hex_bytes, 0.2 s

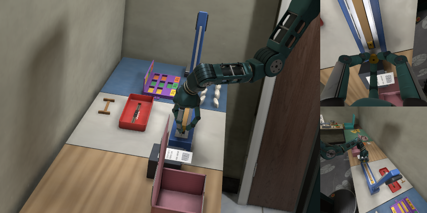R 177 821 1614, 0 100 0, 60 0 -80, 21, tips 0 -19 152, 16 9 152, -16 9 152. Base. Camera 938, 5 42 91, 99 -11 0

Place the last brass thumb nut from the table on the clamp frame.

801803871800800800F61800800800800800800800800800800800800
